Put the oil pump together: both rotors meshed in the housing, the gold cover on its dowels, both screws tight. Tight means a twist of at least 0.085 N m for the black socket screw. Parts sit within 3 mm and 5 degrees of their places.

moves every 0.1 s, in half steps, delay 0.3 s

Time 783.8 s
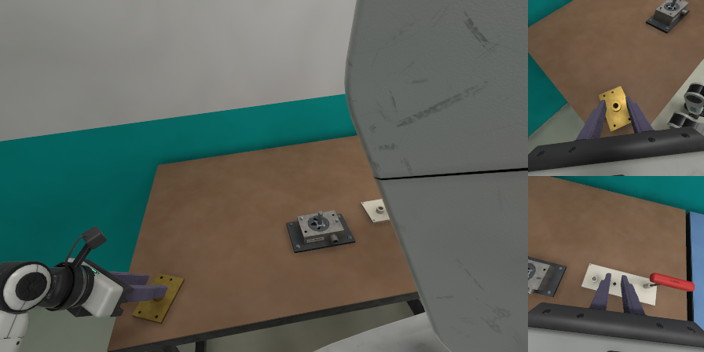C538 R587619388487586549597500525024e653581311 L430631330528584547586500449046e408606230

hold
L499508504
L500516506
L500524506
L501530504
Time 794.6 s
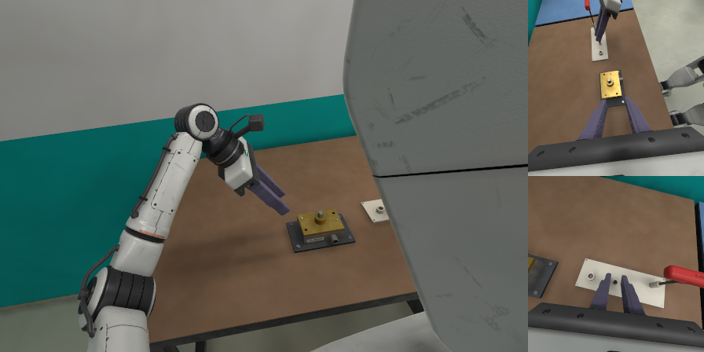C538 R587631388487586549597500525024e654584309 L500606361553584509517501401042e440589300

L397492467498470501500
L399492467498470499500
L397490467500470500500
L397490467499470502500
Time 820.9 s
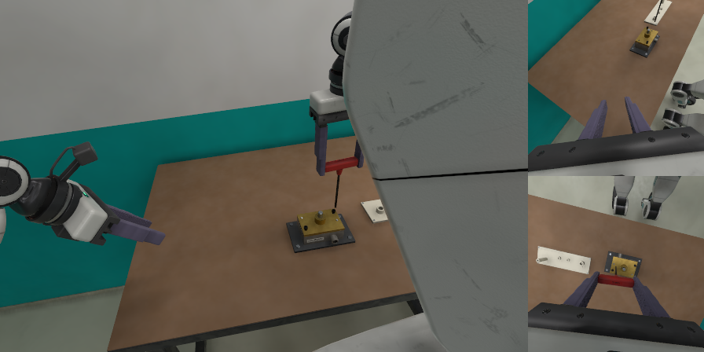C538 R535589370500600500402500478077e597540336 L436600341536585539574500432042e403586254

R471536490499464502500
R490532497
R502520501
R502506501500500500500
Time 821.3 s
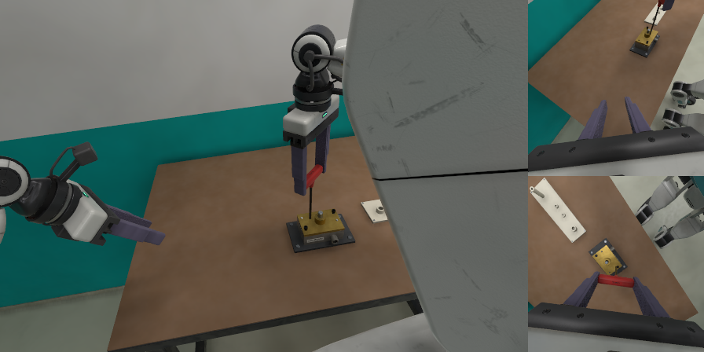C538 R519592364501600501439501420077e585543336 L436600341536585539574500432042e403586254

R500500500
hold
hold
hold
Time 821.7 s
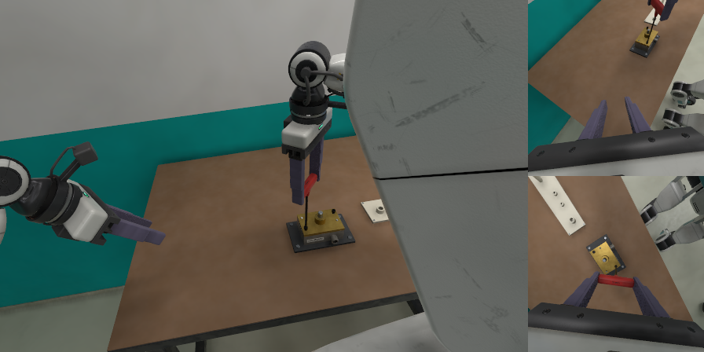C538 R517598364500600500448500415077e586546337 L437600341536585539574500432042e403586254

hold
R500502500
hold
R500502500
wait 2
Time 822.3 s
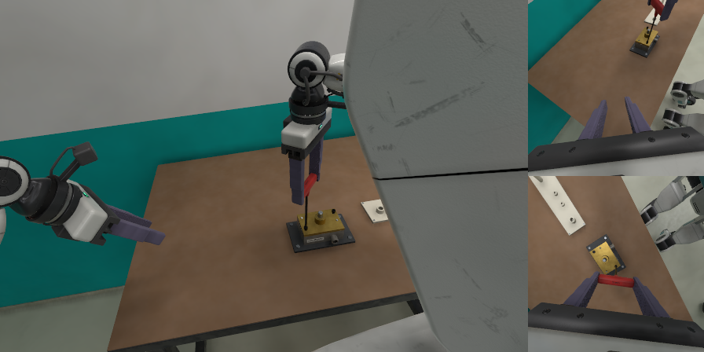C538 R516598364500600500448500415077e585546337 L436600341536585539574500432042e403586254

R500506500
R500510500
R502508501
hold
hold
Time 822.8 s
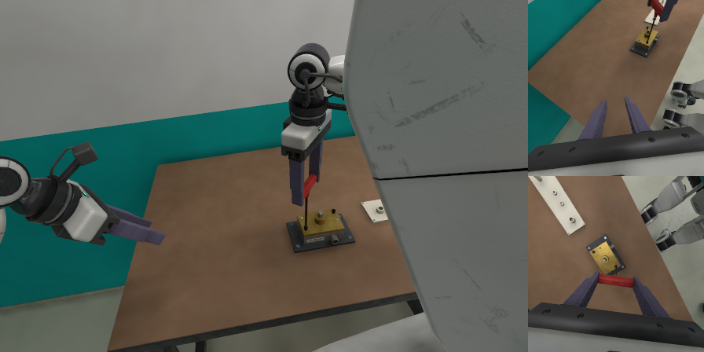C538 R516599364500600500448500415077e585546337 L436600341536585539574500432042e403586254

R500500500501500498500
hold
R500500500501508498500
R500500500500550500500
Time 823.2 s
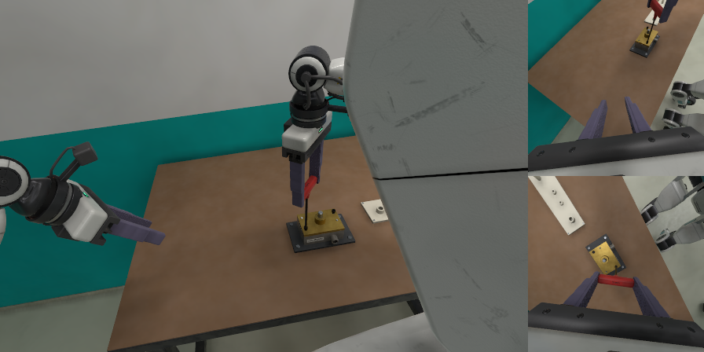C538 R517600364499600500448500415077e586547338 L436600341536585539574500432042e403586254

R499500502500594500500e499486496
R499500502500614500500
R499500502501616498500
R500500500501616498500
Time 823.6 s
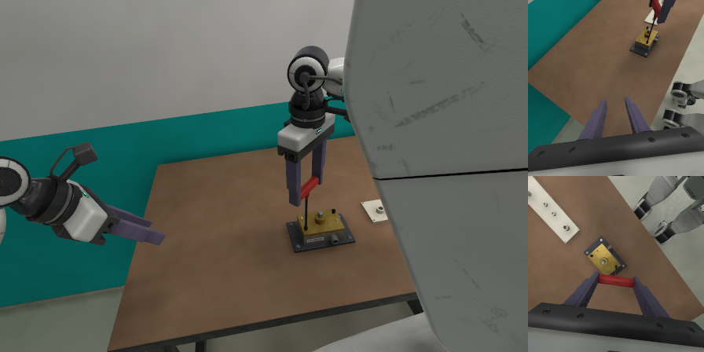C538 R516600364500600501428500431077e585546337 L436600341536585539574500432042e403586254

R500500500502618501500
R502500501502618501500
R501500502500618500500e502484494
R499500502500618500500
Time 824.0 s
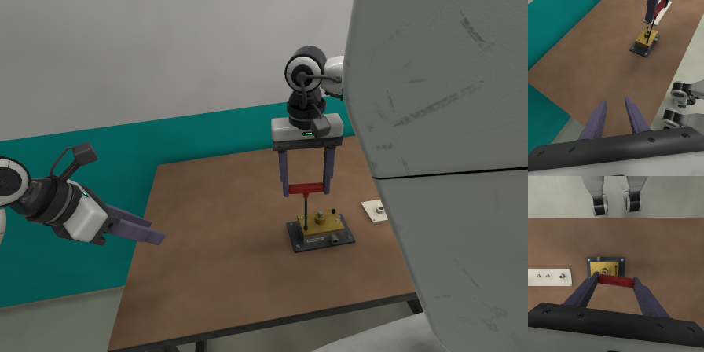C538 R516600364501600500400501501077e585544337 L436600341536585539574500432042e403586254

R500500500500618500500
R500500500502618501500
R500500500502618501500
R500500500502618501500
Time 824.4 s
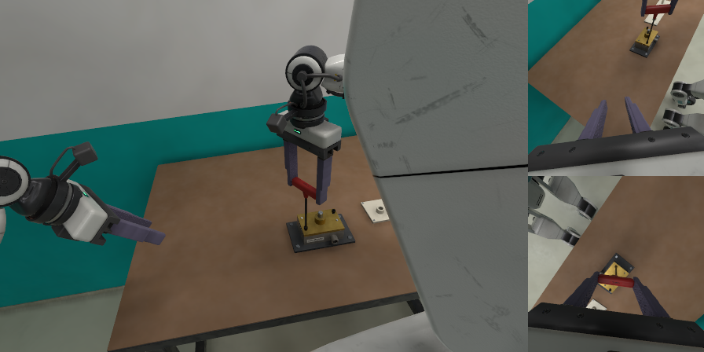C538 R516600364501600499447501585077e585541336 L436600341536585539574500432042e403586254

R500500500502616501500e500480492
R500500500500618500500
R500500500502618501500
R500500500502618501500
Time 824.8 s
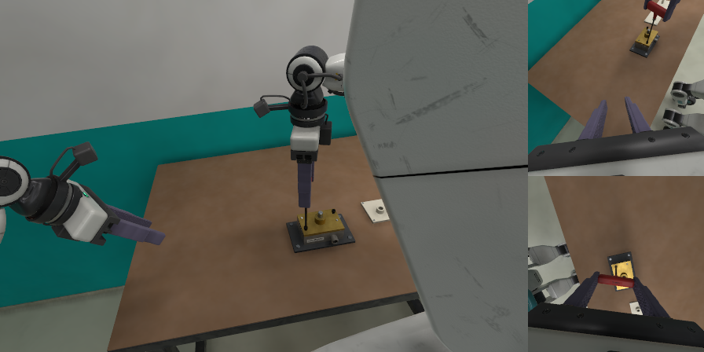C538 R517600364500600499533500594077e585538335 L436600341536585539574500432042e403586254

R500500500502618501500
R500500500500618500500e497476487
R500500500502618501500
R500500500502618501500
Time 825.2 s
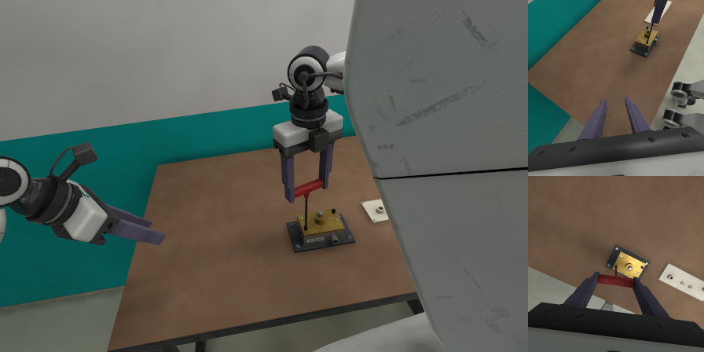C538 R517600364500600500594500534077e585535333 L436600341536585539574500432042e403586254

R499500502500616500500
R499500502500618500500
R498500499502608499500
R500492500502560499500
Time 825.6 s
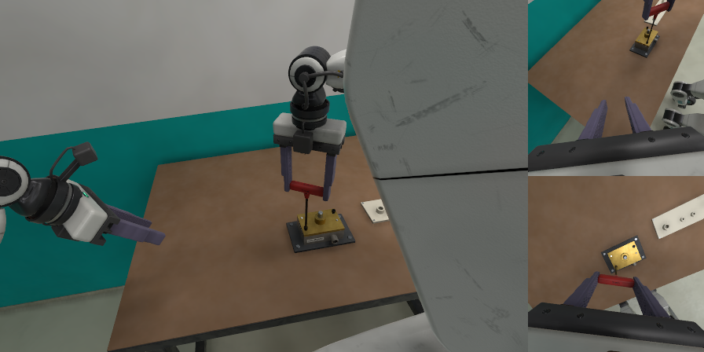C538 R517600363499600500591501458077e585530330 L436600341536585539574500432042e403586254

R499486502500502500500
R501486502500446500500
R500496500500404500500e506512508
R500500500500388500500
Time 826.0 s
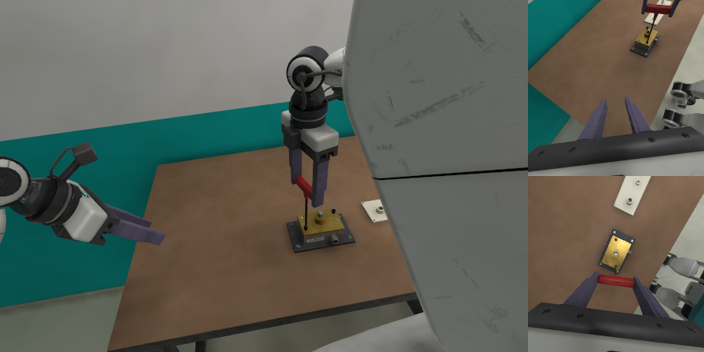C538 R516599364500600501542501409077e583526328 L436600341536585539574500432042e403586254

R502500501500386500500
R502500501500384500500
R500502500500384500500
R500500500500384500500
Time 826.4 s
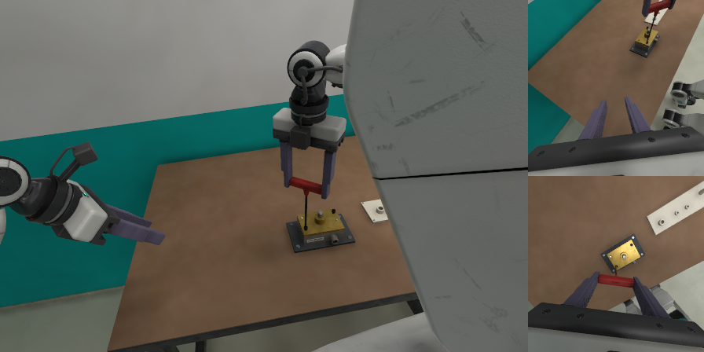C538 R516598364499600500591501458077e584529330 L436600341536585539574500432042e403586254

R500500500500384500500
R499500502500384500500e498512506
R499500502500384500500
R498500499500384500500
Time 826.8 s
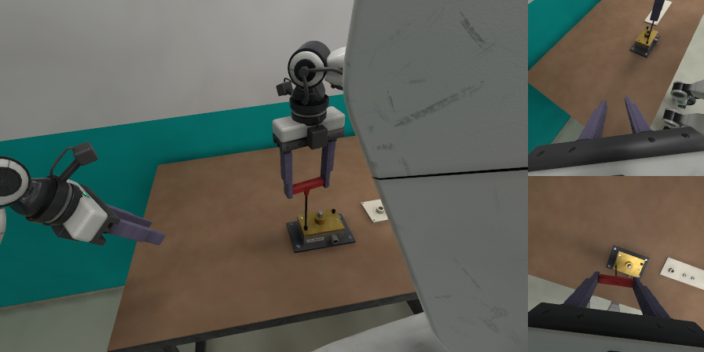C538 R517598364499600500590501543077e585534332 L436600341536585539574500432042e403586254

R500502500500384500500
R500500500500384500500
R500500500500384500500
R500500500500384500500
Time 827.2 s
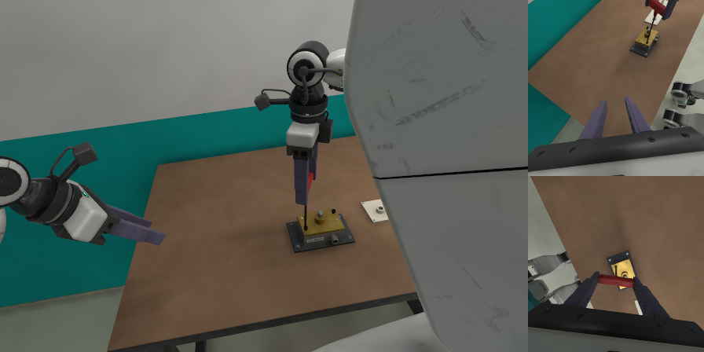C538 R516598364500600499524501597077e585537334 L436600341536585539574500432042e403586254

R498500499500384500500
R498500499501384498500e496506501
R500500500501384498500
R501500498500384500500
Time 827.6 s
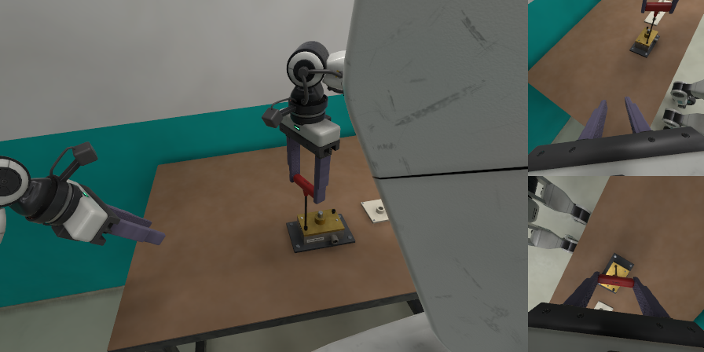C538 R516598364500600500441500581077e585541336 L436600341536585539574500432042e403586254

R501500498500384500500
R500500500500384500500
R498500499500382500500
R500500500500384500500
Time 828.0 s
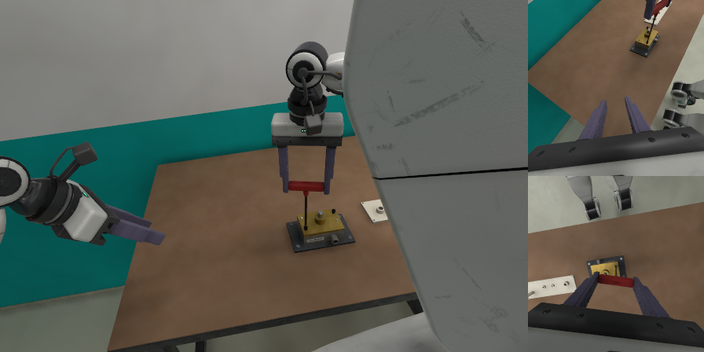C538 R516598364500600500400500506077e585543336 L436600341536585539574500432042e403586254

R501500498501392498500
R501502498501432498500
R498506499500476500500
R500508500e504496499
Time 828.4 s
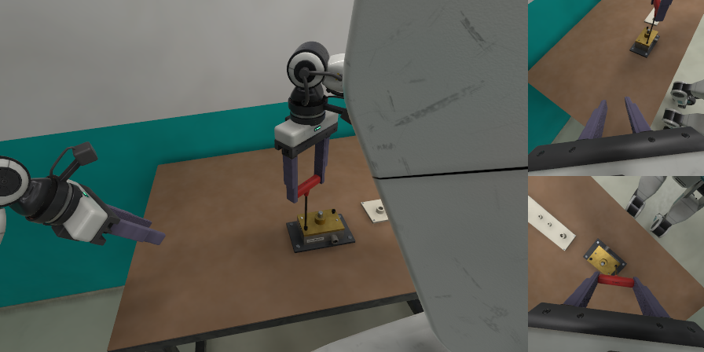C538 R516598364500600500424500434077e585546337 L436600341536585539574500432042e403586254

R502508501500500500500
R500504500
hold
hold
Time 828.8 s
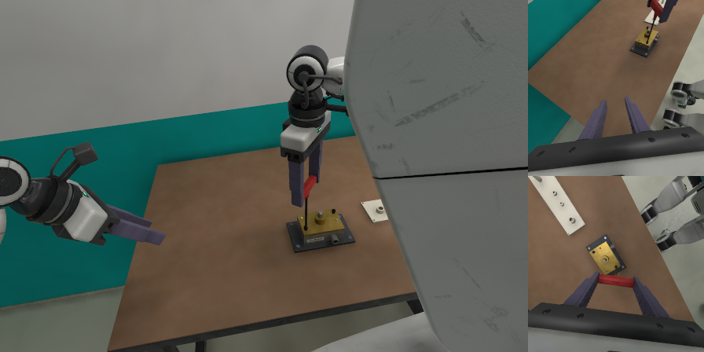C538 R516599364500600501448501415077e585546337 L436600341536585539574500432042e403586254

R500500500500548500500
R500500500500598500500
R500500500500616500500
R500500500500618500500
